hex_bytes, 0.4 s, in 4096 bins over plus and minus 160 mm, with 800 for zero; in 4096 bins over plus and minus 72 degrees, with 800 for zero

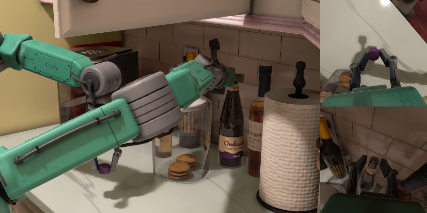R 199 295 1283, 47 23 85, 88 0 -48, 35. L -139 464 1065, 0 100 0, -100 0 4, 30. Base. Camera 560, 0 28 96, 100 1 0

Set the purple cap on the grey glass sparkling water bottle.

80880C803800800800FFA800800800800800800D2C800800800
